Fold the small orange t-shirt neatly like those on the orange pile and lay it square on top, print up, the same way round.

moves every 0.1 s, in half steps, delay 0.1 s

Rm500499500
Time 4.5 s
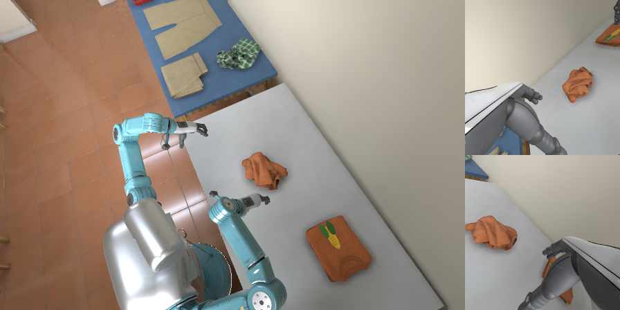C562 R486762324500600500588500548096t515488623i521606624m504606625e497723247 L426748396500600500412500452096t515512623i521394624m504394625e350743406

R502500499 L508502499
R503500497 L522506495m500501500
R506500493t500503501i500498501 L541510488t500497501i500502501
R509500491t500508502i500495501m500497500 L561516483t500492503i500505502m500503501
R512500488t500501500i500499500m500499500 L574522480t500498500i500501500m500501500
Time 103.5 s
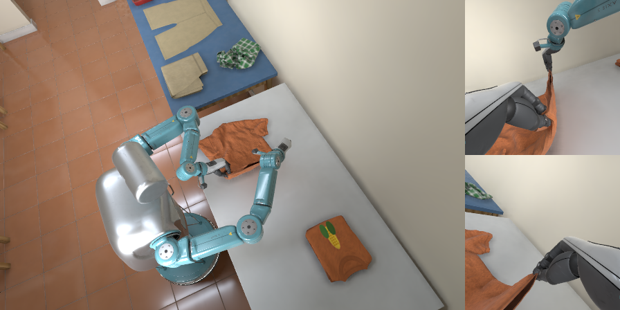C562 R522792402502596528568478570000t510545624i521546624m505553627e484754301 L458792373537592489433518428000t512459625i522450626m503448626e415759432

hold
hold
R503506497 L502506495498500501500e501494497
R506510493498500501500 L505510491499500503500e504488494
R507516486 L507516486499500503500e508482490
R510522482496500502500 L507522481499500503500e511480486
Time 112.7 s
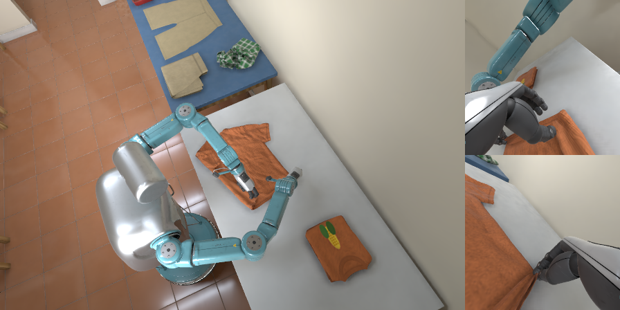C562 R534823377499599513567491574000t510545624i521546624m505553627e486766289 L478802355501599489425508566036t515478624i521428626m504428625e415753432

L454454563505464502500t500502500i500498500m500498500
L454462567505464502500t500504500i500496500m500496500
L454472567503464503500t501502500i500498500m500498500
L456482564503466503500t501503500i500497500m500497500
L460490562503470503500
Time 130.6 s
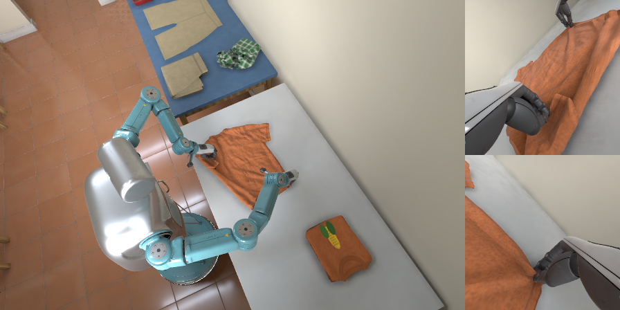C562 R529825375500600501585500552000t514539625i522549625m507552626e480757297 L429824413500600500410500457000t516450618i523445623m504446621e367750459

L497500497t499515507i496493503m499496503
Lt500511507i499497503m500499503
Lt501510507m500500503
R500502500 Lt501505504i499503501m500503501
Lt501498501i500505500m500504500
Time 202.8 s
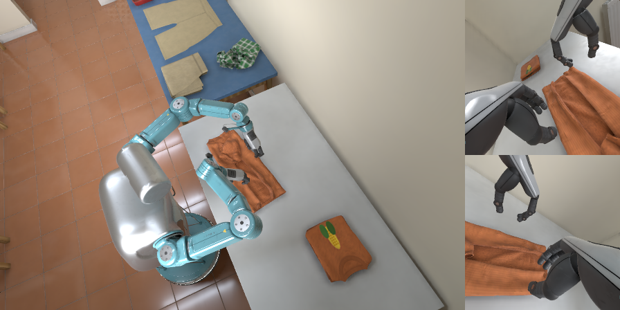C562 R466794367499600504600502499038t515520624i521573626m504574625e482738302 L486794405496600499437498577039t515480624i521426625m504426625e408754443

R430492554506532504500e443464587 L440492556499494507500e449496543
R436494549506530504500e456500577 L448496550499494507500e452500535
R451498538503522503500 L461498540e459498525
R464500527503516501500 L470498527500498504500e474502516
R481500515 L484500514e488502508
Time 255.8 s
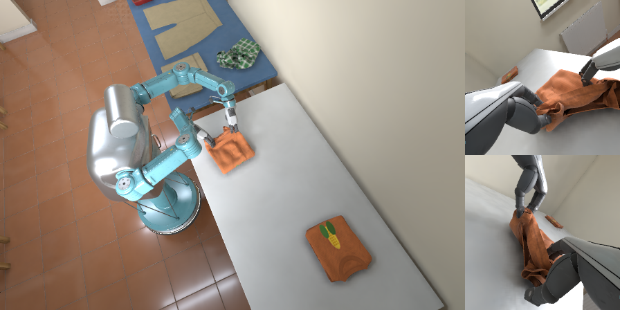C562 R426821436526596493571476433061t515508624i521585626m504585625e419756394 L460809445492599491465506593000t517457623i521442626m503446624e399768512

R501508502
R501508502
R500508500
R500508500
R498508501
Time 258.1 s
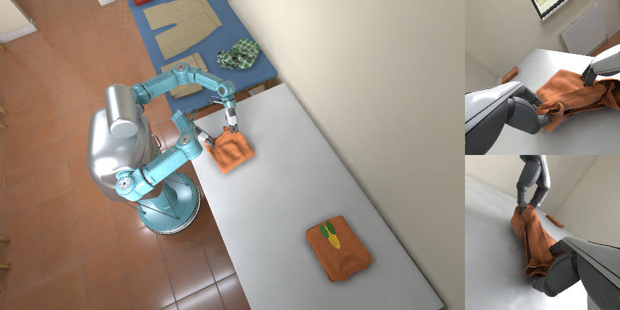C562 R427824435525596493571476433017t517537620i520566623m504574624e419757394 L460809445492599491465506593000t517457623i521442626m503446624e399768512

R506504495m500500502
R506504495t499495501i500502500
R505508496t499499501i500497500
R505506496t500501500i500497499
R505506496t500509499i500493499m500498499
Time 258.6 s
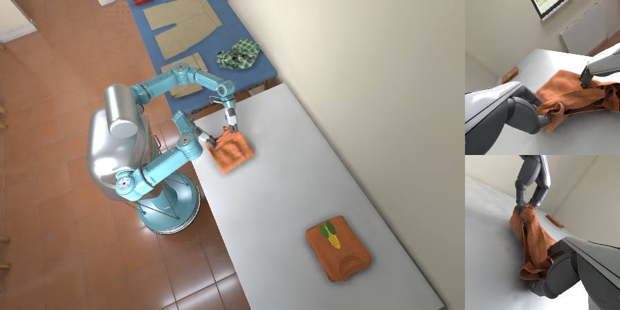C562 R428824434526596493571476433034t515523624i521572626m504572625e420757393 L460809445492599491465506593000t517457623i521442626m503446624e399768512

R506506493t502521495i500487497m500494498
R506504493t503532489i499480494m500490497
Rt504532485i499479492m500488496
R503502497t502519491i499486495m500491498
R505504496t502521490i499484494m500491498
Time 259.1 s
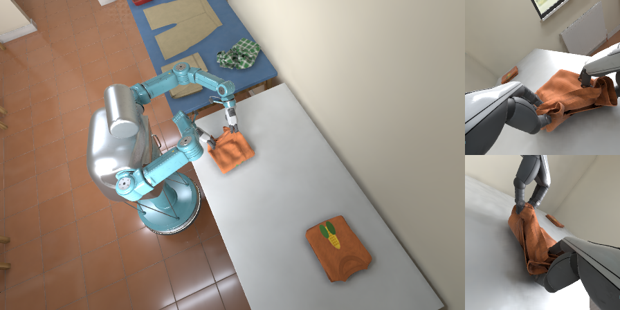C562 R430825433526596493571476433004t517543620i521559623m504565623e421757392 L460809445492599491465506593000t517457623i521442626m503446624e399768512

R505504496t503522489i500483493m500491498
R504504494t503524488i500482493m500491498
R504504494t503525487i500480492m501491497
R505504496m501491497
R505504496t502526486i497480491m501490496
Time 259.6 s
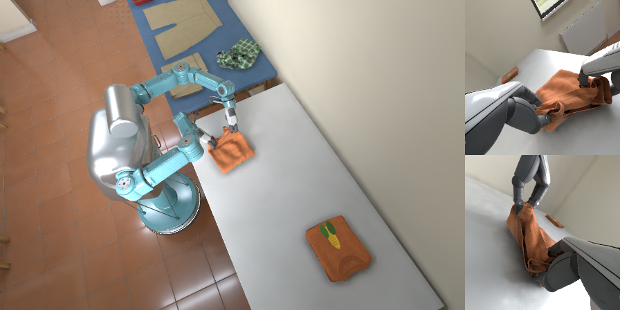C562 R431825432526596493571476434002t518543621i523558624m504560623e421757391 L460809445492599491465506593000t517457623i521442626m503446624e399768512

R505502496t502527485i493482492
R503502497t502528485i491484493
Rm500490496
R501504497i491484493
Rt503528485i494481491
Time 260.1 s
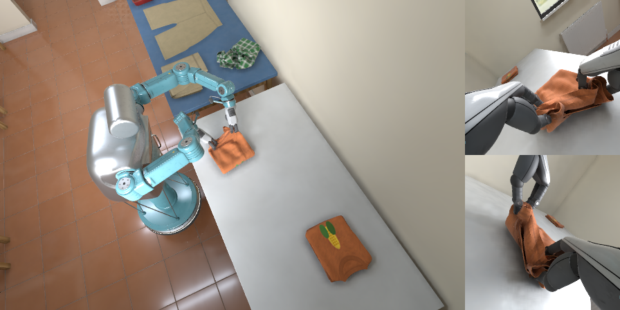C562 R431825431526596493571476434000t517543621i526556624m505559623e422757390 L460809445492599491465506593000t517457623i521442626m503446624e399768512

Ri495480491m500489496
Ri496479490
Rt506529485
R500504500
Ri498478490m501489496
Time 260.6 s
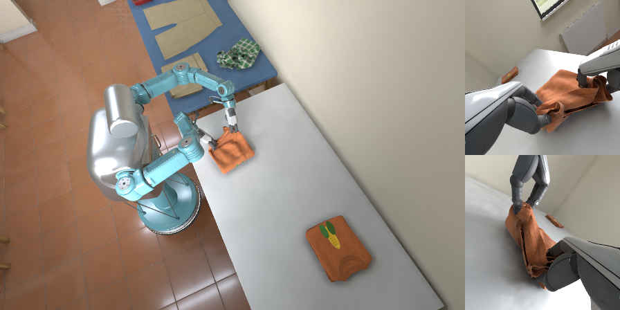C562 R432825431526596493571476434000t514542622i521556624m504559624e422757390 L460809445492599491465506593000t517457623i521442626m503446624e399768512

Rt505530484
hold
Rt505531483i497478489m501488495
hold
hold
R500504500500500500500
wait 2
R501502497
R501496497501500502500e507508490
R501490497502502504500e509508485
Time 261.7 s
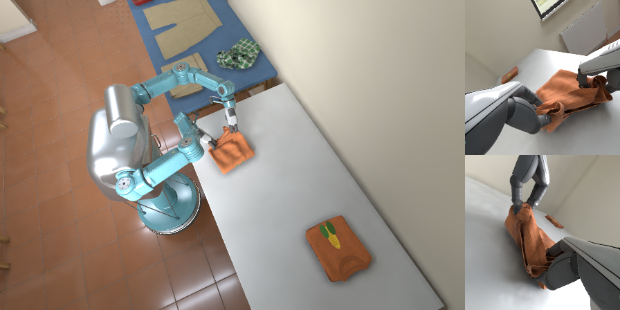C562 R431824431526596492571476434000t515542622i523556625m504558624e422756390 L460809445492599491465506593000t517457623i521442626m503446624e399768512

R502484495503502503500i496477489e509500485
R502478495503500503500t504530484i497479490e510492482 L500498500
R502476495504500505500t503523489i497483492m500491496e510486482 L500498500
R502474495504500505500t503516494i498487495m500494498 L502496499
R501472493504500505500t503513495i500489496m500495498
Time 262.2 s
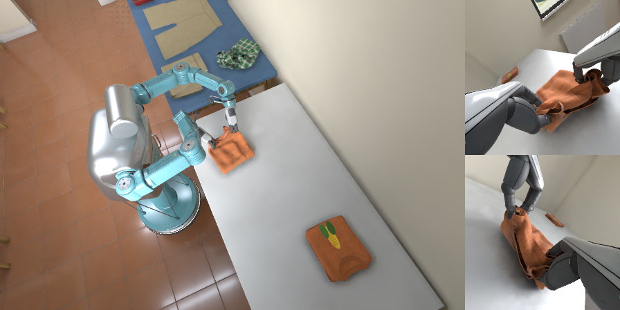C562 R432819430522597495571480433000t514542622i521556625m504558625e424756386 L460809445492599491465506593000t517457623i521442626m503446624e399768512

R503472492 L502496499
R503474492503502503500t503514495 L502496499
R504474494503502503500 L501494497
R504474494503500503500 L501492497
R504474494503500503500 L501490497
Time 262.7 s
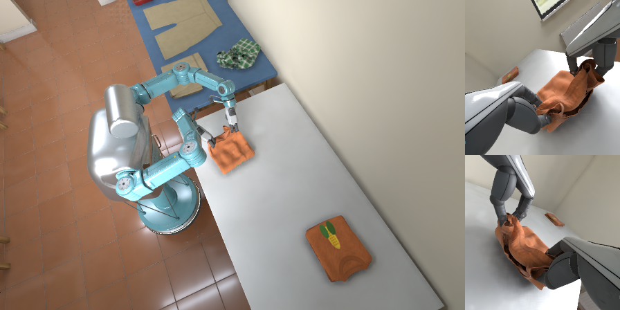C562 R432812428520598499571485432000t514542623i522556625m504558625e426751382 L460807445492599491465506593000t517457623i521442626m503446624e399767512

R503474492503500503500 L503488497
R503474492503500503500e502474484 L502486495
R503474492503502503500 L504484494
R505474491 L504482494
R505476491503500501500e500474485 L504482494
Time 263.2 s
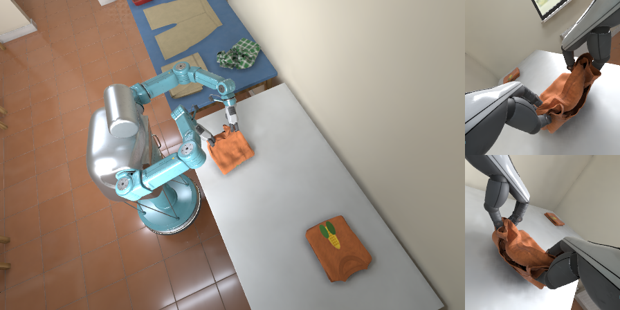C562 R433805426517598502571489431000t514542623i522556625m504558625e427746377 L461803444492599491465506593000t517457623i521442626m503446624e400765510

R503476492503500503500 L506482493
R504478494 L504482494
R504484494 L504486494
R503490497 L503490497
hold
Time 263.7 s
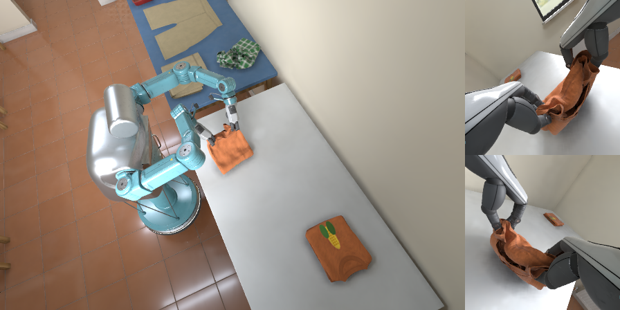C562 R434800424516599503571491430000t514542623i522556625m504558625e427741373 L462799442492599491465506593000t517457623i521442626m503446624e401763509

R500498500
hold
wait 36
R501496497503500501500 L501494497502500499500
R503490497 L502490495
R504482494501500502500 L503484492503500501500
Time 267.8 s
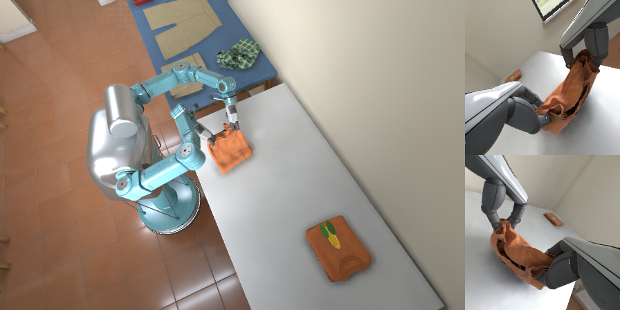C562 R434799424516599504571492430000t514542623i522556625m504558625e427741373 L462798442492599492465505593000t517457623i521442626m503446624e402763508

R505478491501500502500e496474486 L505478491503500501500
R506474489501500502500e491458484 L507472490503500501500
R506470489501500502500e486454484 L506470489504500500500
R507468490502500504500e485454482 L508468488504498500500
R505468491503500503500e483452481 L507468490504498500500
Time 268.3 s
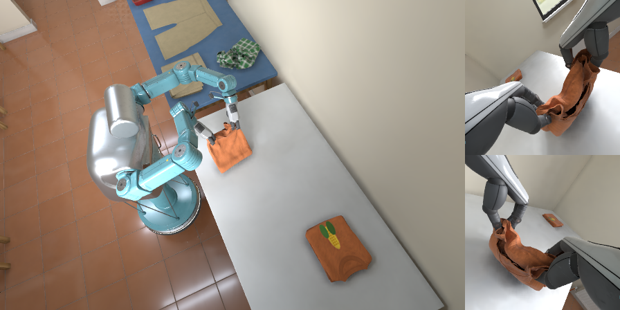C562 R436792422514599505571494430000t514542623i522556625m504558625e426733369 L464792439491599495465502593000t517457623i521442626m503446624e404759505

R503468492e479450483 L505468491
R503468492503500501500e478454486 L506468493502500499500
R504468494e478458486 L504468494502500499500
R503468497501498502500e475460489 L504468494502498499500
R502466499503498501500e474462492 L505468498502498499500
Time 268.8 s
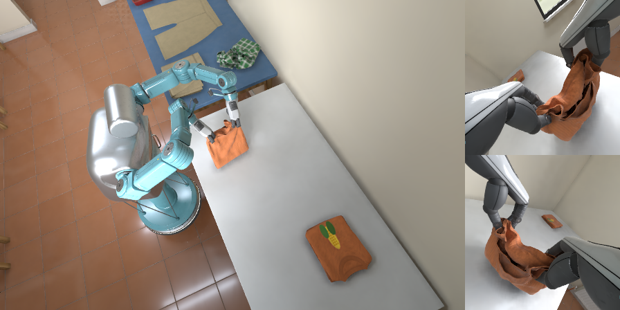C562 R437784420513599508572496430000t514542623i522556625m504558625e420721365 L465783437492600497464500593000t517457623i521442626m503446624e405753500

R502466499e480470489 L504468498
R502466499503500501500 L504466498501500497500
R503468501503498501500 L504468500
R503468503503498501500 L504468500501498497500
R503468503503498501500 L504466500501498497500
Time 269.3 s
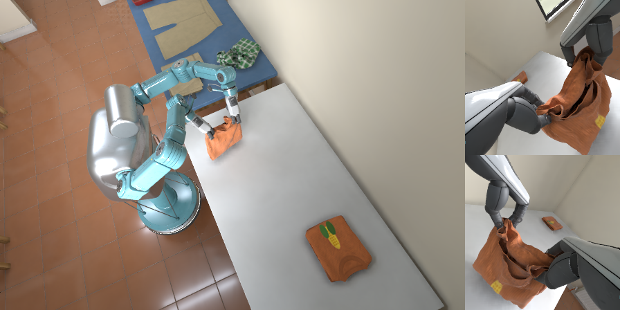C562 R437775420512599510573498431000t514542623i522556625m504558625e416714362 L466774437493600498463500593000t517457623i521442626m503446624e406748498

R503466503 L504466500501498497500
R505466502504498498500 L506466499501498497500
R505468502 L507468501e500474485
R505468502504498498500 L506468504501498497500
R505470502 L505470502
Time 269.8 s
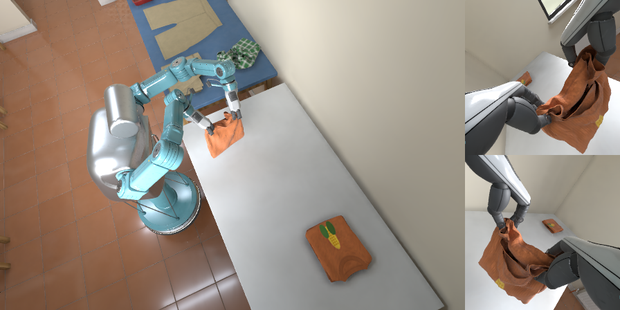C562 R439766421512598513574500432000t514542623i522556625m504558625e414711360 L468765437495600498461500592000t517457623i521442626m503446624e406743495

R505474502502498499500 L505474502501498497500
R505480502502498499500 L505480502
R503486501 L503486501
hold
hold
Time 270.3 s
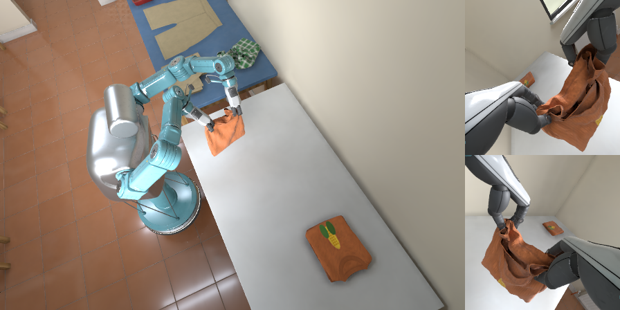C562 R440761421512598515575500433000t514542623i522556625m504558625e413710359 L469760438497600499460500592000t517457623i521442626m503446624e406739492

hold
hold
hold
hold
hold
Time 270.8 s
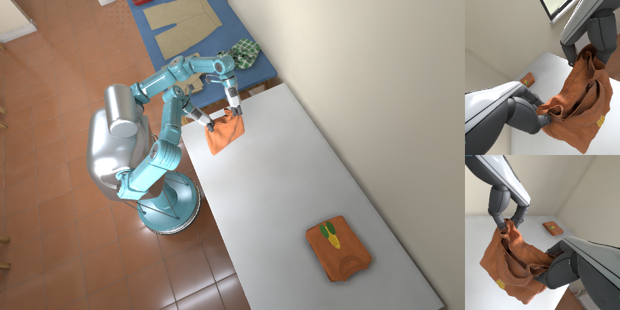C562 R440761421512598515575500433000t514542623i522556625m504558625e413710359 L469760438497600499460500592000t517457623i521442626m503446624e406739492

hold
hold
hold
hold
hold
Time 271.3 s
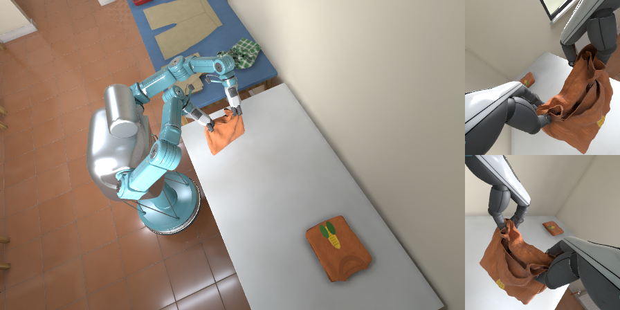C562 R440761421512598515575500433000t514542623i522556625m504558625e413710359 L469760438497600499460500592000t517457623i521442626m503446624e406739492

R502500505502498499500 L502500505502500499500
R505502511 L505502511502498499500
R509504516502496499500 L507504516501496497500
R512506521502496499500 L510508522501494497500
R515508524504494498500 L512508527503494497500
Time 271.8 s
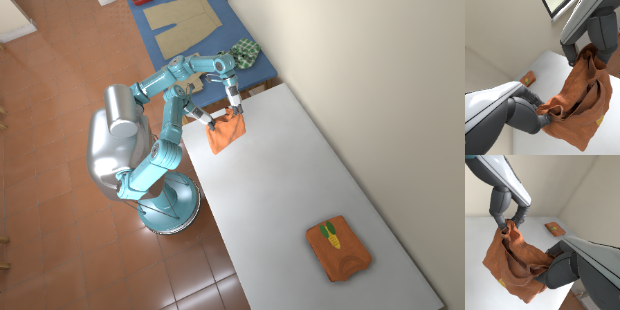C562 R441761424513598516576501435000t514542623i522556625m504558625e413710360 L470761440498600499458500591000t517457623i521442626m503446624e406739493

R516508526503494497500 L516508530503494497500
R517508527505492496500 L516508530503492497500
R516510530505492498500 L516510530503492497500
R518508529504494498500 L514510531505492496500
R518508529504494498500 L515510533503492497500
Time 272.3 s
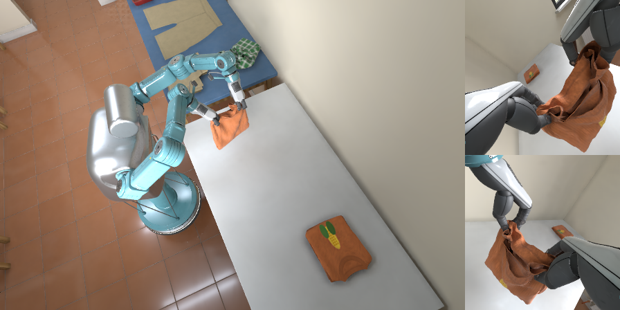C562 R445764431513597520580501440000t514542623i522556625m504558625e415713364 L474763448501600502452499588000t517457623i521442626m503446624e405741496

R518510529505492498500 L517508532502494495500
R517510527505492496500 L516508530502494495500
R517508527503494497500 L516508530503492497500
R516508530504494498500 L515510533503492497500
R516508530505492498500e516528515 L516510530505492496500
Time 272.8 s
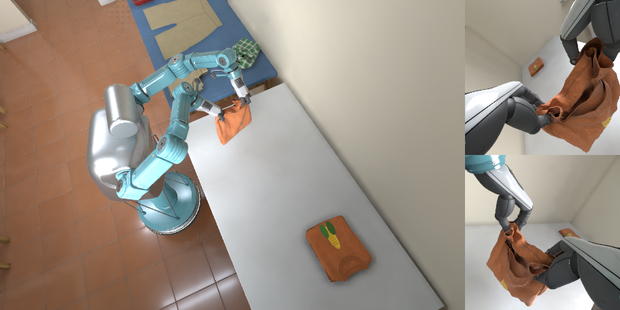C562 R450766439514596524583501445000t514542623i522556625m504558625e416716369 L479766457504600504446499584000t516457623i521442626m503446624e404742499

R518510529505492498500e522538514 L516508530505494496500e494496507
R517510527504494498500e518536516 L516508530503494497500
R517508527503494497500e513530514 L514508531502492495500
R516508530505492496500e510526513 L514510531503492497500
R518510529505492498500e512530517 L516508530503492497500
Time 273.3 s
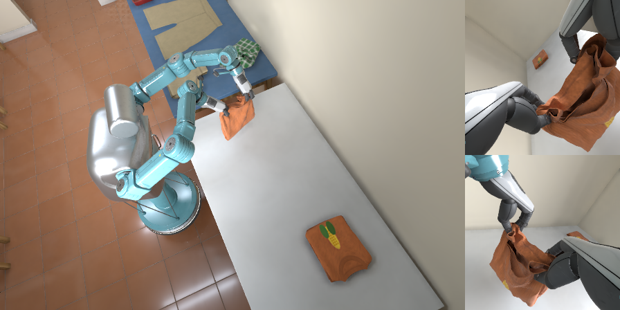C562 R455768447514595528587501451000t514542623i522556625m504558625e420724373 L483768465508599508441498581000t516457623i521442626m503446624e403742501

R518510529505492498500 L516508530503492497500
R517510527504494498500 L517510532505492496500
R516508530503494497500 L515510533505494496500
R518508529505492496500 L516510530503494497500
R517510527505492498500 L516508530502492495500
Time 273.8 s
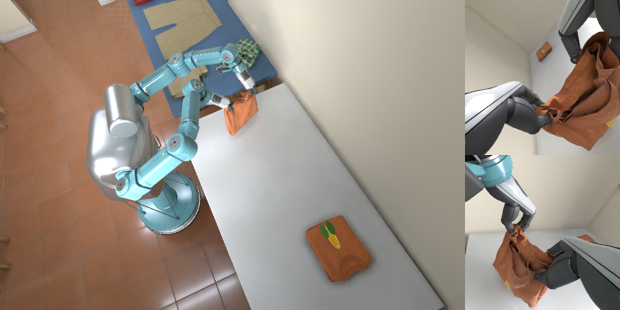C562 R459771455514593532590501457000t514542623i522556625m504558625e421730378 L487770474510599511436498577000t516457623i521442626m503446624e403743502

R517510527504494498500 L516508530502492495500
R518508529504494498500 L515510533503492497500
R516508530505492496500 L515510533503494497500
R517508527505492496500 L516508530503494497500
R517510527504492498500 L516508530505492496500
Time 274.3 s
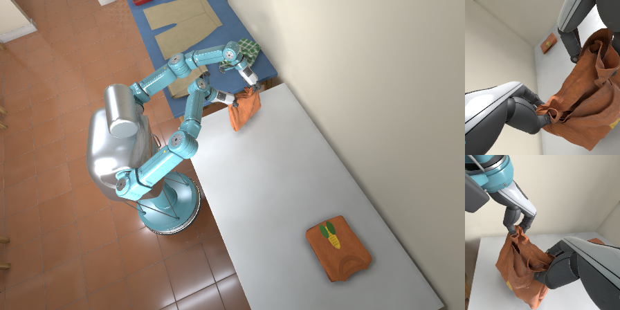C562 R464773463514592537593501463000t514542623i522556625m504558625e420733382 L492773482513598514431499572000t516457623i521442626m503446624e403744502

R518510529504494498500 L516508530505492496500
R516508530505494498500e498524519 L516510530503492497500
R514506526505494496500e500528515 L514508526503494497500
R514508522504494498500 L513508523503494497500
R510506517504496498500 L510506517
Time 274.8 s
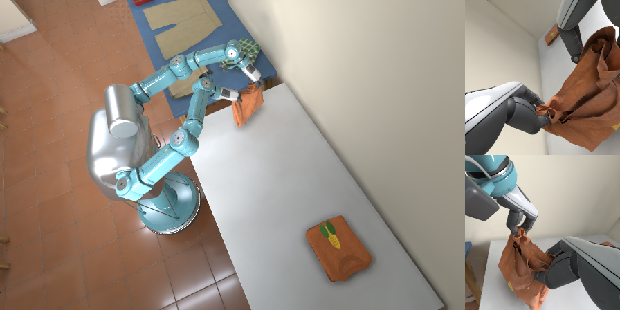C562 R468776471513590541595500468000t514542623i522556625m504558625e420739388 L496775490515597518426499567000t516457623i521443626m503446624e404745501

R505502511502496499500 L506504513501498497500
R502500505 L502500505
L502500504
hold
hold
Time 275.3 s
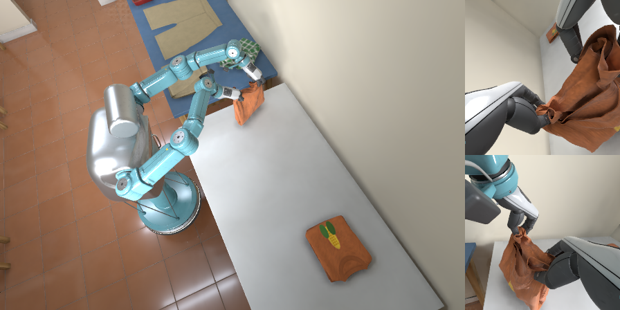C562 R469776473513590542596500471000t515542623i522556625m504558625e419741390 L497776492516597518425500566000t516457623i521443626m503446624e404746500

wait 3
B501499500
R500500500 B502494499
B505486497
B508478495
B511470494
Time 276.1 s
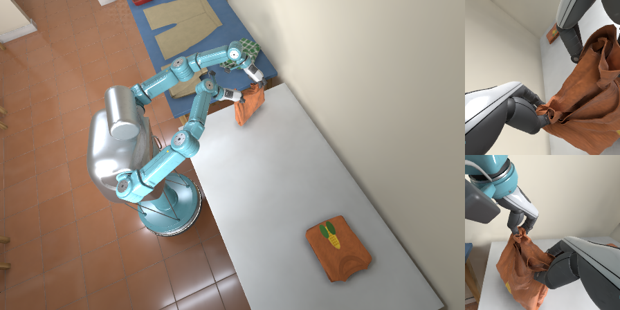C562 R472776469513590542595500470000t515542623i522556625m504558625e420741387 L499776488517597518425500567000t516457623i521443626m503446624e406746497

B514463493
B516458492
B518452491
B519447490
B521443489
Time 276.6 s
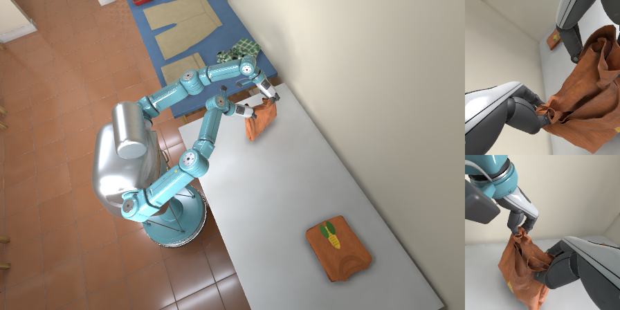C562 R486776442514590541594500467000t515542623i522556625m504558625e431741364 L514776461517597518428500569000t516457623i521443626m503446624e420746475

B522440488
B523438488
B523436488
B523435488
B523436488
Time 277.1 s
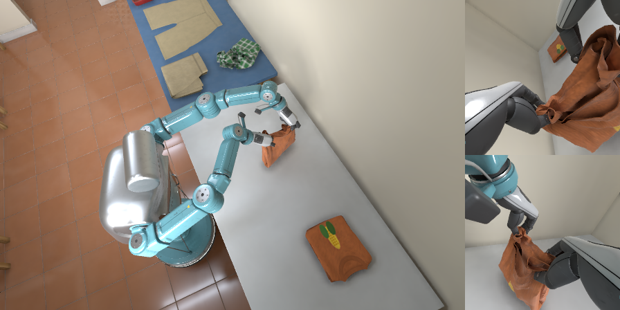C562 R506776402516590541593500463000t514542623i522556625m504558625e447741328 L535776419518597517431500572000t516457623i521443626m503446624e441746439

B523438488
B522440488
B521443488
B520447489
B518452491
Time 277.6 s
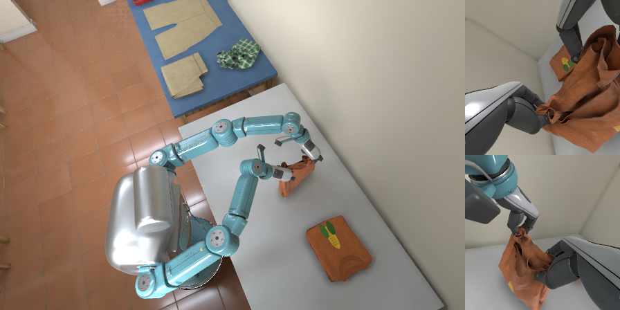C562 R523776362518590540591500458000t514542623i522556625m504558625e461741290 L553776378519597516434500575000t516457623i521443626m503446624e460746401

B515457492
B513463493
B511470494
B509478496
B506485497
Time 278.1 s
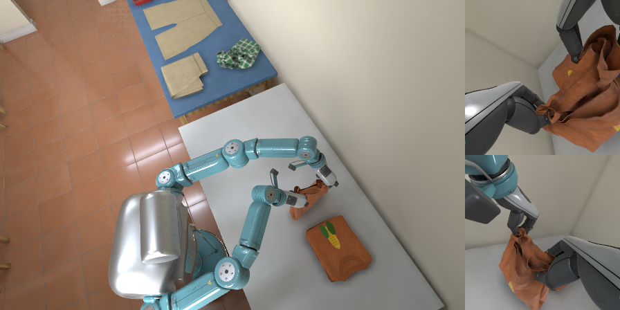C562 R533776337519590540590500456000t514542623i522556625m504558625e470741264 L563776352519597516436500577000t516457623i521443626m503446624e472746376

B503493499
hold
hold
hold
hold
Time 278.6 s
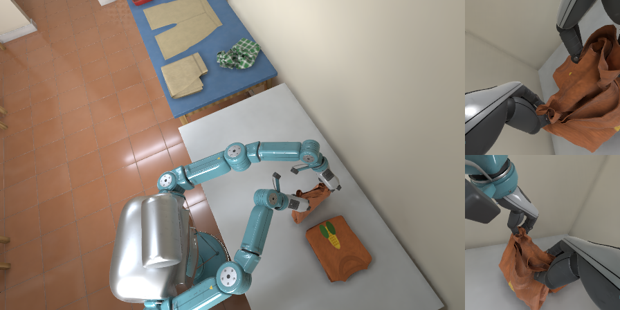C562 R534776334519590539590500456000t514542623i522556625m504558625e471741260 L564776349519597516437500577000t516457623i521443626m503446624e474746371

hold
hold
hold
hold
hold
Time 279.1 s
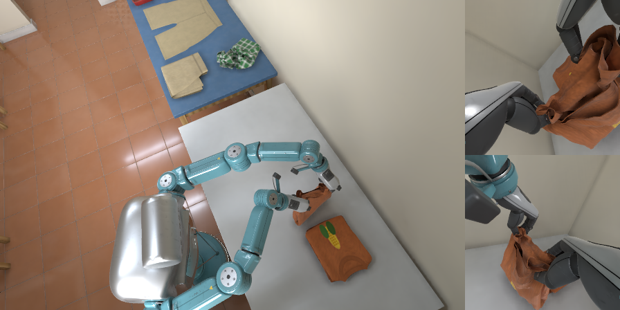C562 R534776334519590539590500456000t514542623i522556625m504558625e471741260 L564776349519597516437500577000t516457623i521442626m503446624e474746371

hold
hold
hold
hold
hold
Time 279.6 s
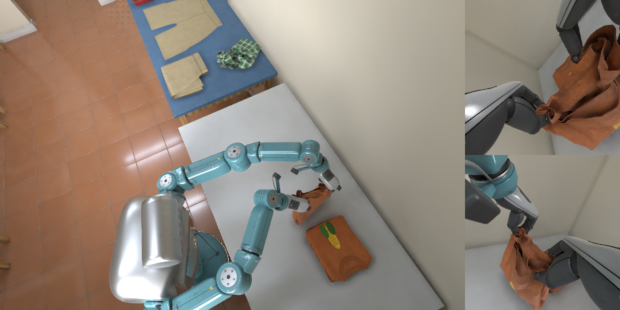C562 R534776334519590539590500456000t514542623i522556625m504558625e471741260 L564776349519597516437500577000t516457623i521443626m503446624e474746371

hold
hold
hold
hold
hold
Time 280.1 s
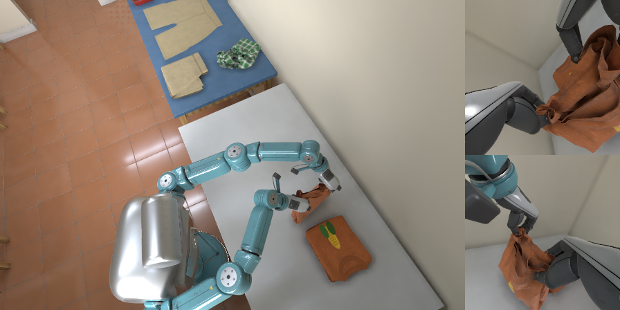C562 R534776334519590539590500456000t514542623i522556625m504558625e471741260 L564776349519597516437500577000t516457623i521443626m503446624e474746371

hold
hold
hold
hold
hold
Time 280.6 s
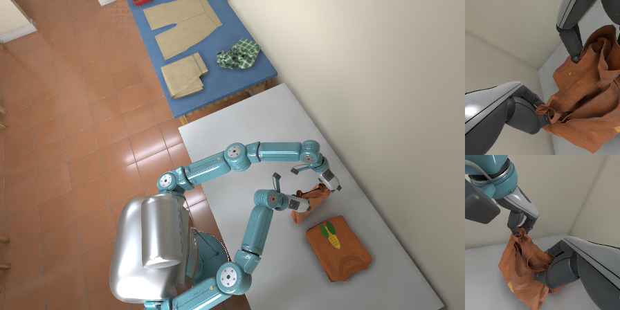C562 R534776334519590539590500456000t514542623i522556625m504558625e471741260 L564776349519597516437500577000t516457623i521443626m503446624e474746371

R500506500 L502506499e505522498
R502518499e504506498 L501518497e514554496
R503524501e505508498 L502526499e519572494
R500514500e504504498 L501514502e517562488
Re501498497 L499502503e511538486
